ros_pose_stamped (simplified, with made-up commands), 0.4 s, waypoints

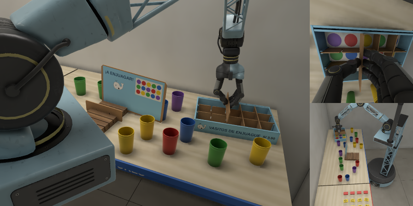R 857 154 109, 9 -12 -99, 65 -75 15, 0, tips 0 -12 175, 30 9 177, 0 10 177, -30 10 177. Base. Camera 47 -386 584, 53 70 -49, 82 -58 5
pose: {position: {x: 0.8570, y: 0.1536, z: 0.1095}, orientation: {x: 0.934, y: 0.349, z: 0.019, w: 0.070}}
gripper: {position: 0.0000}
thumb: {thumb_x: 0.0000, thumb_y: -0.0119, thumb_z: 0.1753}
index: {index_x: 0.0303, index_y: 0.0094, index_z: 0.1775}
middle: {middle_x: 0.0000, middle_y: 0.0099, middle_z: 0.1772}
ring: {ring_x: -0.0303, ring_y: 0.0099, ring_z: 0.1773}
base: {forward: 0.0000, left: 0.0000, turn_left: 0.000}

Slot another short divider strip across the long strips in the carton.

pose: {position: {x: 0.8570, y: 0.1536, z: 0.0955}, orientation: {x: 0.934, y: 0.349, z: 0.019, w: 0.070}}
gripper: {position: 0.0002}
thumb: {thumb_x: 0.0000, thumb_y: -0.0015, thumb_z: 0.1710}
index: {index_x: 0.0303, index_y: 0.0035, index_z: 0.1749}
middle: {middle_x: 0.0000, middle_y: 0.0062, middle_z: 0.1763}
ring: {ring_x: -0.0303, ring_y: 0.0043, ring_z: 0.1747}
base: {forward: 0.0003, left: 0.0000, turn_left: 0.000}
